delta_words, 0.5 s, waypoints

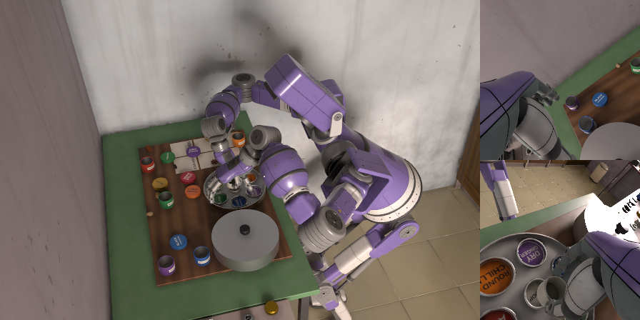R -91 1322 1376, -9 99 12, 56 14 -81, 33, tips 15 21 124, 24 68 125, 6 68 125, -11 43 56. L -80 1100 1098, 0 100 0, 98 0 18, 96, tips 15 12 123, 21 -106 124, 4 -106 125, -13 -107 122. Base. Camera 1396, -3 67 75, 100 5 0

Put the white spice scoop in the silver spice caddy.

R right 10 down 4 away 6 tipaway 1 ccw 7 close 14t501519496i499491498m500491497r500500500 B500500500
